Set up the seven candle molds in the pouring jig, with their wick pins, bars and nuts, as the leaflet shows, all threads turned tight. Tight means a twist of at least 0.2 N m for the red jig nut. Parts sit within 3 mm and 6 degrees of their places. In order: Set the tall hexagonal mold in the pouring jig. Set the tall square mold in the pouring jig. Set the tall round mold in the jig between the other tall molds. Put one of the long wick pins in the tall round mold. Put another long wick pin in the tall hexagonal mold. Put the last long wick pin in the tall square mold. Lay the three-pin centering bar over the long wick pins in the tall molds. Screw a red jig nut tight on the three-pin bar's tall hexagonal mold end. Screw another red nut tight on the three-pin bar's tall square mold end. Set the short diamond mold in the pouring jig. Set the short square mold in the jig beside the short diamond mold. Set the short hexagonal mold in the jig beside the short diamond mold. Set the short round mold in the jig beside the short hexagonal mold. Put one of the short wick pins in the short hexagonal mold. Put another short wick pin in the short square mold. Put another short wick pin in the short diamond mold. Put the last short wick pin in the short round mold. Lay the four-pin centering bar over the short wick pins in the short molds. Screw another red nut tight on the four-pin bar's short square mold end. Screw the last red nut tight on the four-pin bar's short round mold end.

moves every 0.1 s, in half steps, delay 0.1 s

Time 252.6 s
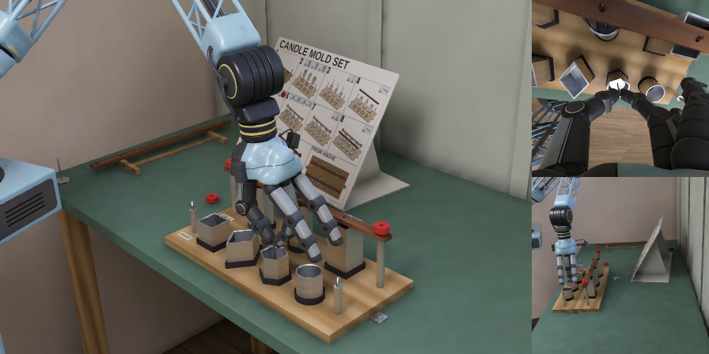C525 R493651518508599493577490437000t500487676i530606671m500509678r470605671e427515597

Re504502498
hold
hold
Rt500503499m500495498
Rt500501500m500498500
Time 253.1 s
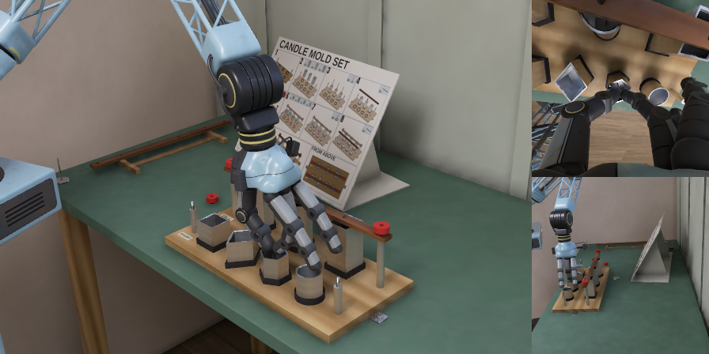C525 R493653518508599493577489437000t500487676i530606671m500510678r470605671e429517597

Rt500499500m500501500
hold
Rt500499500
Rt500499500m500501500
Rt500497500m500503500
